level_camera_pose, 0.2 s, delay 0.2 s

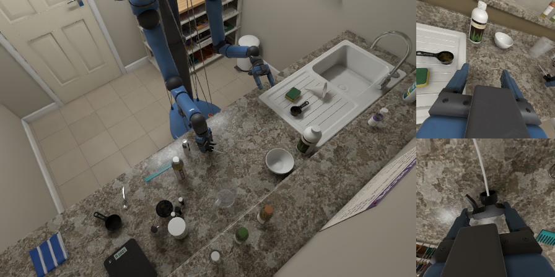R -57 1168 659, 15 98 -8, -48 0 -88, 77. L 304 1031 980, 32 40 -86, -90 -15 -40, 75. Base. Camera 1215, -4 86 52, 100 4 0
R486792415515598492452500412077 L576758495532540414410485460075 B500500500

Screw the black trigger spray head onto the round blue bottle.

R496778423529596502442519421075 L556745483519517403411462476042
